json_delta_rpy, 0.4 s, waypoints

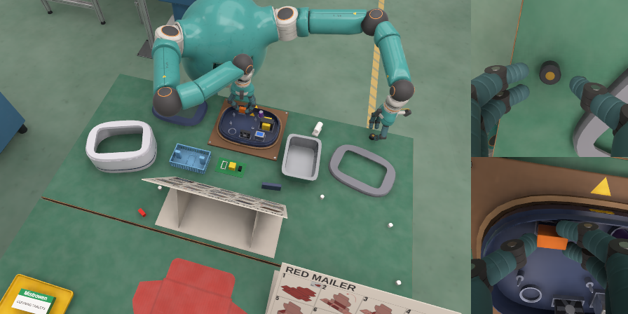R 302 1 48, 0 1 -100, 33 94 1, 19, tips 0 -19 145, 12 14 146, -12 20 146. L 542 480 43, 0 0 -100, 96 -27 0, 38, tips 0 28 146, 12 -27 146, -12 -27 147. Base. Camera 1138 -245 1100, -50 13 -86, 25 97 0

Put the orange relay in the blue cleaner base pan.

{"right": {"position": {"x": -0.2, "y": 0.0, "z": -8.5}, "rotation": {"roll": 0.0, "pitch": 0.0, "yaw": -0.1}, "grip": 0.04, "thumb": {"thumb_x": 0.0, "thumb_y": 6.5, "thumb_z": -1.9}, "index": {"index_x": 0.0, "index_y": 1.0, "index_z": 0.0}, "middle": {"middle_x": 0.0, "middle_y": -9.1, "middle_z": -2.9}}, "left": {"thumb": {"thumb_x": 0.0, "thumb_y": 0.3, "thumb_z": -0.6}, "index": {"index_x": 0.0, "index_y": -0.1, "index_z": -0.1}, "middle": {"middle_x": 0.0, "middle_y": -0.1, "middle_z": -0.1}}, "base": {"forward": -0.6, "left": -0.4, "turn_left": 0.0}}
